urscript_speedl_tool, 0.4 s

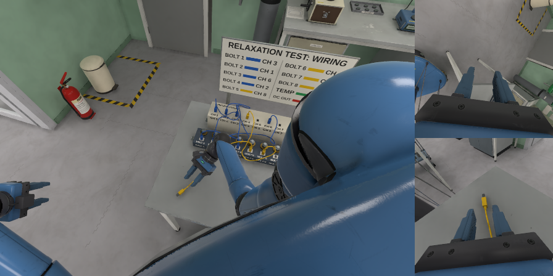R -73 845 327, -60 60 -53, -66 1 75, 36. L -522 627 202, 2 86 51, 5 -51 86, 40. Base. Head -36 57. Camera 1751, 0 84 54, 100 0 0

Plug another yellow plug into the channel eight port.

speedl(in_tool([0.005, 0.003, 0.092, 0.01, 0.08, -0.02]), a=5) # right
rq_move(193) # right
speedl(in_tool([0.000, 0.000, 0.000, 0.00, 0.00, 0.00]), a=5) # left
rq_move(147) # left
set_base([0.000, 0.000, 0.000])
set_head([0.00, 0.00])
